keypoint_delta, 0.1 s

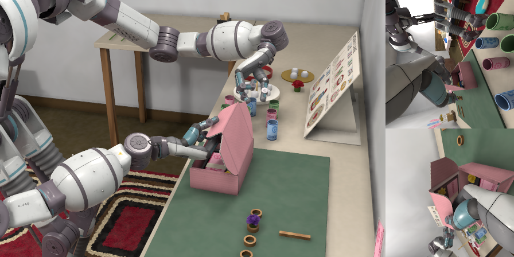R 57 716 1271, 63 -45 63, 68 71 -18, 0, tips 23 50 152, 26 68 153, 9 55 79. L 192 722 1451, 15 57 -81, 98 1 18, 17, tips 22 -32 153, 23 -84 155, 9 -54 93. Base. Camera 900, -1 50 87, 100 2 0

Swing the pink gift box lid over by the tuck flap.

R505507498495494500496492500t502528487i505474487m500500500 L500500500496500499504500501t500500500i500500500m499500500 B500500500
